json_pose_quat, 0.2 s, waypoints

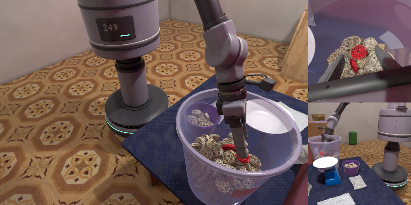R 578 389 215, 34 24 -91, 89 -40 23, 76. Camera 899 174 654, -76 -5 -65, -1 100 -7
{"arm": {"position": [0.578, 0.389, 0.215], "rotation": [0.004, -0.809, -0.547, -0.215], "gripper": 0.076}}

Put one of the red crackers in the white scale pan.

{"arm": {"position": [0.580, 0.391, 0.199], "rotation": [0.005, -0.805, -0.553, -0.214], "gripper": 0.058}}
